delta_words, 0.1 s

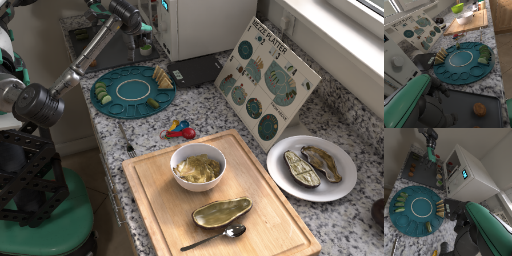R -179 683 1087, 0 100 0, 12 0 99, 29, tips 16 16 107, 16 78 108, 6 43 75, -10 41 66, -21 39 59. L -377 869 1503, -13 96 -25, -86 1 51, 21, tips 15 -22 124, 15 -72 126, 6 -43 74, -10 -40 66, -21 -39 60. Base. Camera 973, 0 67 74, 100 0 0

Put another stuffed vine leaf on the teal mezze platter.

R right 0 close 1t500501500m500500500r500500499l500500500 L left 38 down 5 away 56 cw 12 tipleft 1t500500500i500500500m500500500r500500500l500500500 B500500500
